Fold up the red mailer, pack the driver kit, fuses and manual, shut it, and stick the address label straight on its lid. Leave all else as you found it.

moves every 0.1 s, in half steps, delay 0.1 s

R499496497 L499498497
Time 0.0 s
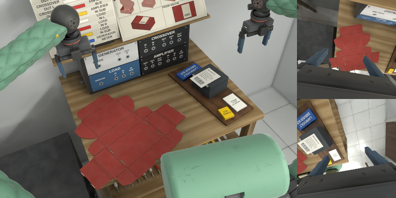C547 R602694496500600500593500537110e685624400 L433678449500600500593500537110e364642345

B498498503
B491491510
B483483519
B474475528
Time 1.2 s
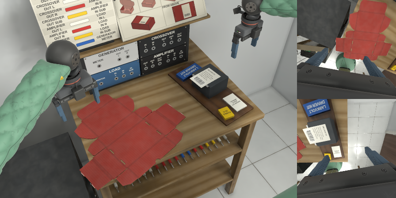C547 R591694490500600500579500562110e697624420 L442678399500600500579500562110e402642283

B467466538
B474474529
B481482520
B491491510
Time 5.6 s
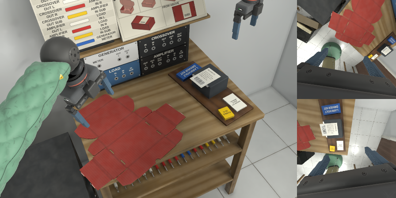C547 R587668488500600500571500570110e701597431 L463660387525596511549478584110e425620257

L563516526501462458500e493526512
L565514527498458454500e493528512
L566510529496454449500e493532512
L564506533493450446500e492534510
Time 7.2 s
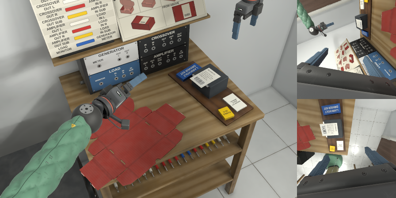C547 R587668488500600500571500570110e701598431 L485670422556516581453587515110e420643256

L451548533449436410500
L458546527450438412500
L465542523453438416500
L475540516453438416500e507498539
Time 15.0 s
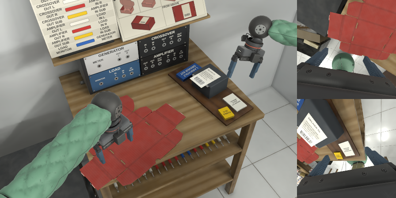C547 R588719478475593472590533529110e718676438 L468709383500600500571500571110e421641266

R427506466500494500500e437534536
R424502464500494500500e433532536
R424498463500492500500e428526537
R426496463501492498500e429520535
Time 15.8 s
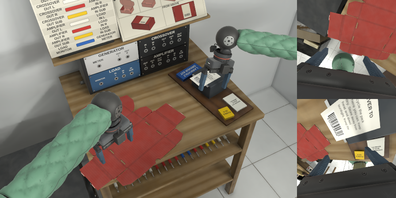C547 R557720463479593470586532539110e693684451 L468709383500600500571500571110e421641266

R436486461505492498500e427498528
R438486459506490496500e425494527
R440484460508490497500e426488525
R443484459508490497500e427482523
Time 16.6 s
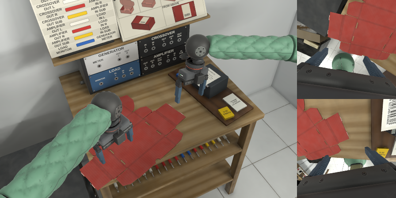C547 R532715446489597478581522554110e665678460 L468709383500600500571500571110e421640266

R463486467510490495500e437474513
R464486465510490495500e440474511
R467486468510492497500e443476508
R470488472510492497500e444478506
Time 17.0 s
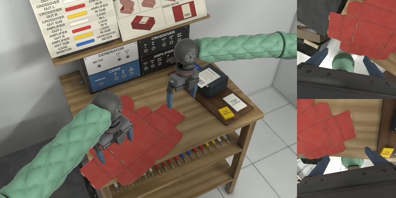C547 R524713439493599485578515561110e654672462 L468709383500600500571500571110e421640266

R475488476508492497500e453476506
R477488476508492495500e451478505
R478488479510494497500e452476503
R482490480510494497500e456478503
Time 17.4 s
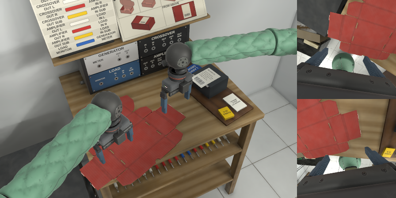C547 R519711435496599491574509566110e646666463 L468709383500600500571500571110e421640266

R486490482508496497500e461482500
R487490484506496496500e464486504
R488488487505496498500e468484501
R490496488505496498500e472488500
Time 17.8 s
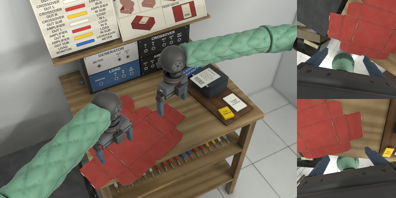C547 R515710432499600496572504569110e639660464 L467708383500600500571500571110e421640266

R491494490504498500500e478492500
R495494492504498500500e481492499
R497492492 Le501508509
R498494493503498499500
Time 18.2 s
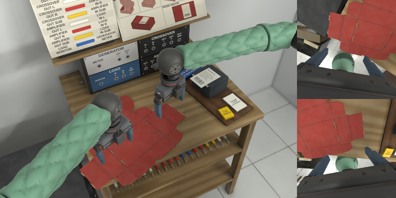C547 R514710430500600499571501570110e636657463 L468709383500600500571500571110e421641266

hold
hold
hold
hold
hold
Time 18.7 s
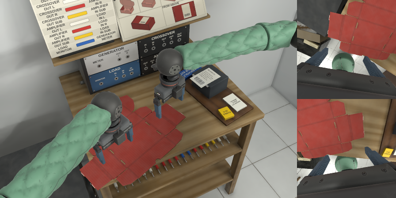C547 R514709429500600500571500571110e635655463 L467709383500600500571500571110e421641266

hold
hold
hold
R501494496
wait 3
R501546485499502502490 L511546494501500498490
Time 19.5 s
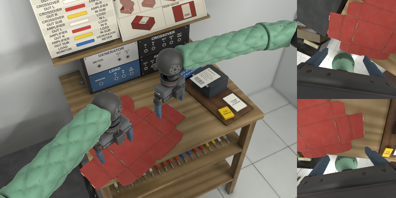C547 R514708429500600500571500571110e635655463 L468709383500600500571500571110e421640266

R504594472 L521594489501502498500e495554513
R506616468497502503500 L525618486501502496500e495564513
R505606470 L525608486e498558512
R506590472497502503500 L521592484503502499500e498554510
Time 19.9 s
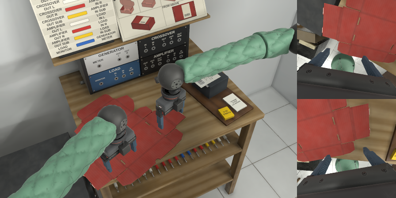C547 R514724425499600499572502570100e635663464 L471724382501600501571499570100e421648267

R504566478 L515566489e499544508
R502544490e492520499 L508544495e500532511
R503544493e494534498 L506544496e504534512
R501528498e494526498 L500528500501500498500e505522510
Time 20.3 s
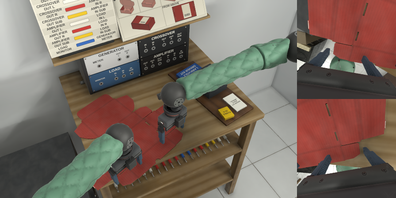C547 R515741421498600497572504569100e635671463 L474741380502600502572498569100e420657268

R501520498 L501520498
R500506500 L501508498
R500506500499500502500
hold
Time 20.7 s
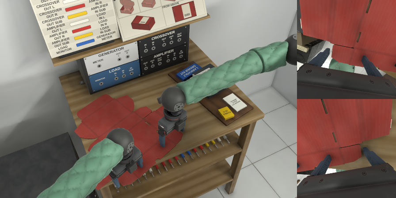C547 R515745421498600498572503569100e635673463 L474745380503600503572496569100e420659268

hold
R499504497 L503502499
R495502496 L506500502500500500500
R490502492 L509500505
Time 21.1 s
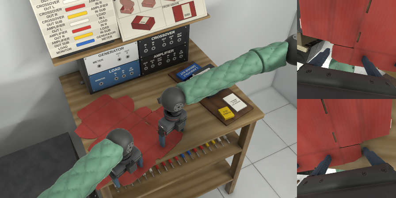C547 R515745421498600498572503569100e634673463 L474745380503600503572495570099e420659268

R487500489 L512498509
R491496490 L509494505
R494488493495498507500 L504486501503500499500
R496472494485498518500 L504472500514500486500
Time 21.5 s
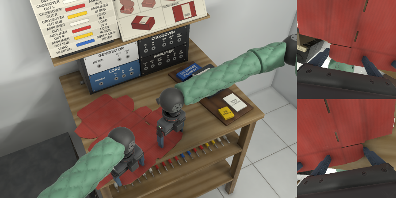C547 R514745420498600498572503569101e633673463 L475745381504600503572495570101e420660269

R498458493474500529500 L506458500525500473500
R497450490467500537500 L508448501533500463500
R494446489463500540500 L510444506537500460500e491536417
R482450480470500534500 L518450515529500468500
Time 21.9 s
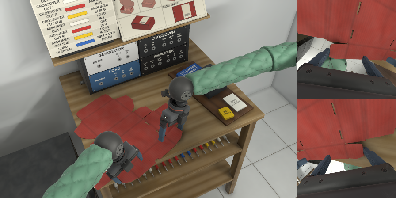C547 R514737420479596480569529566101e645676463 L476737381522595520568470567101e418663256

R473456475481500523475 L526458523520500480475
R474474477489500511500e480502501 L524476522511500489500
R478490479496500505460e471500502 L523490519504500495460
R480502480499500502460e470510501 L523504517501500498463
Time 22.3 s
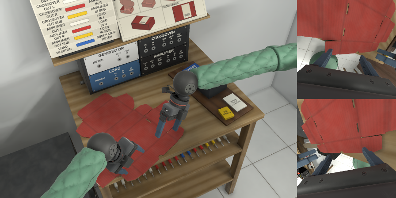C547 R509730415466589468564547561085e650678462 L480730386534588532563453562074e418666250

R481512478500500500460e468518501 L521512517500500500462
R484526481500500500469e470522499 L520526514
R487534484500500500485e473522498 L517534513502500501493
R488538487 L514538509
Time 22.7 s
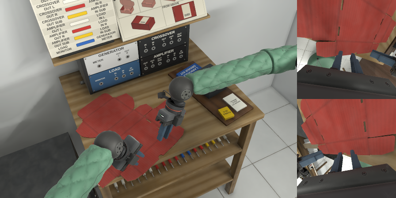C547 R505734411466588468564547561020e646679462 L485734390534588532563453562020e419668256

R490532488 L510532508
R495522492 L507522505
R498512495502502501507 L504512500502498501507
R501490498510506508500 L501490498508494507500
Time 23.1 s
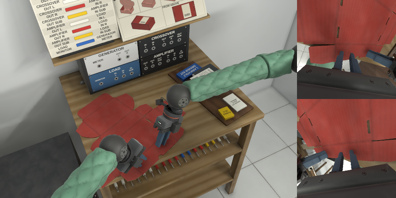C547 R503741410466588468564547561020e643683462 L486741392534588532563453562020e419672259

R506470500520512516500 L496470494516488519500
R515460510531518520500 L489460485522482532500
R523464517544522519505 L481464476522478543505e496466483
R524476520555520512500e501484503 L479474477518480554500e501472509
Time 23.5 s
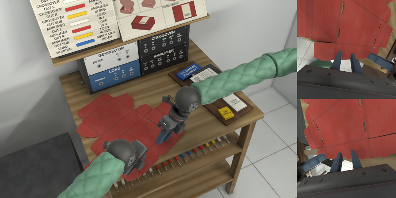C547 R505735411454588487565543563032e647681462 L485736390515588545565457563032e419669255

R523488519564516507500e478490502 L478488479513484563500e504482536
R525504514569508505500e470500501 L481506478509494567500e504494551
R529524507568500502494e468518499 L484524475507500567494e505506553
R528528504556504500500e467528498 L488526474505496555500
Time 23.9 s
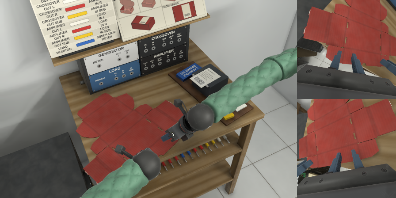C547 R510735415448580530568517571032e647678462 L480735385472580552574483565032e419663259

R524522505540512500468e465528497 L491522477504488540468
R513512505523510500500 L492514486502488522500
hold
R501500498
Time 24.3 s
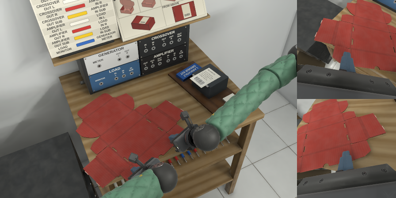C547 R514739417450569552572500570000e642683462 L478739382451570552572499569000e420666267

hold
hold
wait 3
R501500498 L503500499
hold
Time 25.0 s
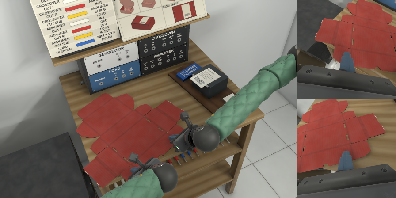C547 R514739417450569552572500570000e641683462 L478739382450570551572500570000e420666268

hold
hold
R500472500481502482530e496506499 L499474497480500484530e497512486
R500448500462502464540e492512499 L499450497462500466540e497522473
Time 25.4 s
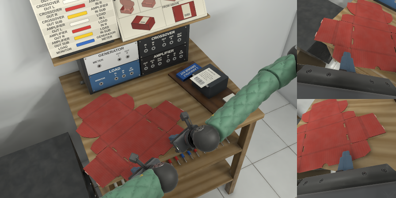C547 R514739417452571551572499569000e641683462 L479740382451572550572500570000e420667268

R499450502452500458540e485502501 L495450496453500454540e499512480
R503468508445498453540 L491466495451502449540
R504494517442498454540 L486494492450502447540
R507522522442498456540 L480524490452502445540
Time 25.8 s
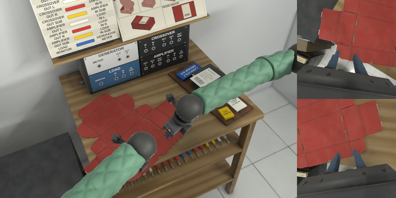C547 R514731418479596521572501570050e639683462 L477731381480596522572499569053e420668264

R506542517458500469540 L482544491466500459537
R505548510482500487521 L490548494
R504534501 L500534494e503520508
L501512496e502506507
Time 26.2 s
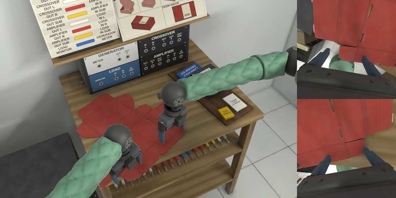C547 R515741422497600496572504569100e637686461 L474741380504600503572496569100e420673264

L501498498
R501498498 L501498498500500500500
hold
R505508510500496500500 L512508509500498500500
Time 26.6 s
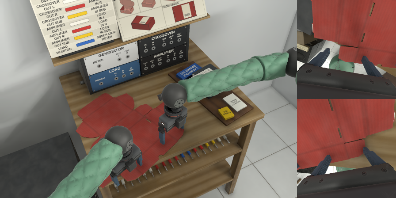C547 R515741422497600497572504569100e637686461 L474741380503600503572496570100e420673264

R510518523500492500500 L526518521500492500500
R510520523500494500500 L529520520
R505512510 L515512510
R495506496 L507504505
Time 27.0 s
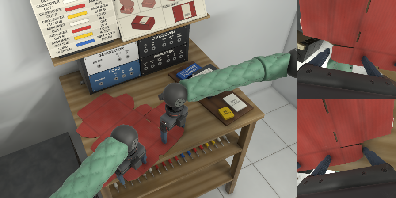C547 R517744425497600497569504572099e640687461 L478745383503600503569496572099e421675269

R491504490e483502500 L509502505
R489500489 L508498507
R491492490496498505500 L503490503501500498500
R495480492489498513500 L500478500510500491500
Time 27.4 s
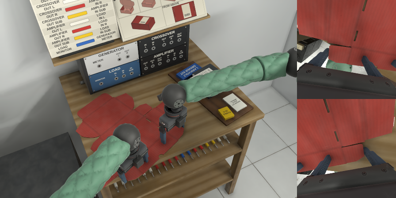C547 R516745425498600498570503572101e638686461 L480745385503600503569496572101e422676271

R497464492478500524500 L503464499523500479500
R497452490467500535500 L507454498534500468500e491526424
R497446490462500539500 L506448500538500463500e492532414
R489448485466500532500 L512448509532500467500e497526441
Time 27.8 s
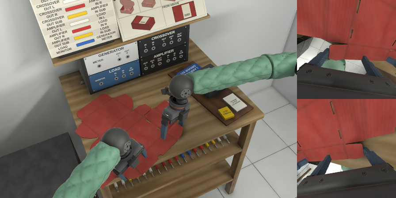C547 R515737424480596480566528569100e647688461 L480738385520596520566472569100e420678260

R478454479479500522474 L518454520521500478475
R473470475487500512500 L522468526513500488500
R477486476493500506460 L523488524507500494460
R481502478499500502465 L521502519503500499467
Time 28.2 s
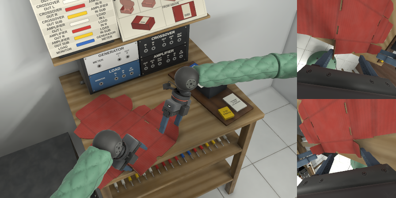C547 R511730420468589466561546564072e653690460 L484730389532589533561454564070e420681253

R481510478500500500463 L521510517500500500465
R481522478 L522522515
R486532482500500500493 L518534513500500500493
R489538485 L513536511
